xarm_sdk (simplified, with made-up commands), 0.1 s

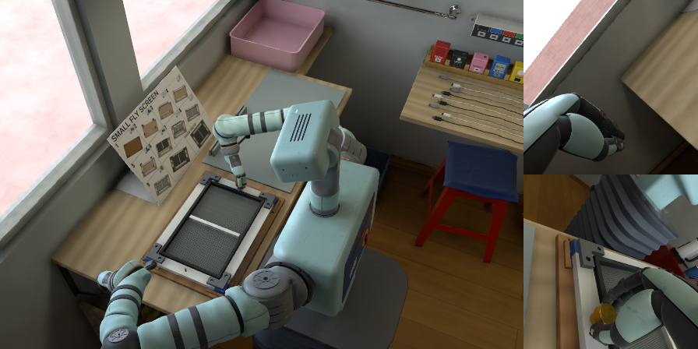R 401 -300 58, 0 0 -100, -69 72 0, 26, tips 13 20 104, 18 58 106, 3 59 105. L 519 250 126, 9 0 -100, -100 1 -9, 0, tips 12 -35 104, 18 -42 105, 4 -41 105. Base. Camera -140 699 1384, 28 -60 -75, -91 -42 0
right.set_servo_cartesian([401.2, -299.8, 58.4, 179.8, 0.2, -136.4])
right.set_gripper_position(272)
right.move_thumb(13.0, 20.1, 104.4)
right.move_index(17.9, 57.8, 105.6)
right.move_middle(3.1, 59.2, 104.8)
left.set_servo_cartesian([518.7, 249.9, 126.3, -175.0, 0.0, -90.4])
left.set_gripper_position(0)
left.move_thumb(12.0, -34.9, 103.8)
left.move_index(18.1, -42.2, 105.1)
left.move_middle(4.0, -40.9, 105.2)
base.move(0.0, 0.0, 0.0)

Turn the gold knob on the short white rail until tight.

right.set_servo_cartesian([402.3, -299.8, 58.8, 180.1, -0.1, -119.2])
right.set_gripper_position(208)
right.move_thumb(12.9, 22.9, 104.4)
right.move_index(17.8, 55.2, 105.6)
right.move_middle(3.1, 56.4, 104.9)
left.set_servo_cartesian([518.4, 250.2, 126.4, -175.0, -0.1, -90.4])
left.move_thumb(13.0, -38.8, 102.8)
left.move_index(18.1, -39.3, 104.2)
left.move_middle(4.0, -39.9, 104.8)
base.move(0.1, 0.1, 0.0)
